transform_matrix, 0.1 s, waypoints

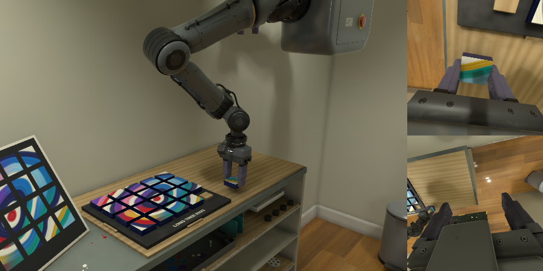R 407 -157 508, 0 0 -100, 0 -100 0, 94. L 140 264 55, 1 0 -100, 100 -4 1, 49. Base. Camera -545 1195 577, 63 -71 -31, -75 -66 1
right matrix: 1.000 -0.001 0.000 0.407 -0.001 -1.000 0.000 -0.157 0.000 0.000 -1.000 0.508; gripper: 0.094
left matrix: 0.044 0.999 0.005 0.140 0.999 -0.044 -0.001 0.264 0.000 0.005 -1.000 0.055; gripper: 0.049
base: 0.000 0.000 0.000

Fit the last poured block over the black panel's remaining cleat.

right matrix: 1.000 -0.001 -0.001 0.408 -0.001 -1.000 -0.001 -0.158 -0.001 0.001 -1.000 0.509
left matrix: 0.299 0.954 0.001 0.144 0.954 -0.299 -0.002 0.283 -0.002 0.002 -1.000 0.074; gripper: 0.040
base: 0.001 0.000 0.000
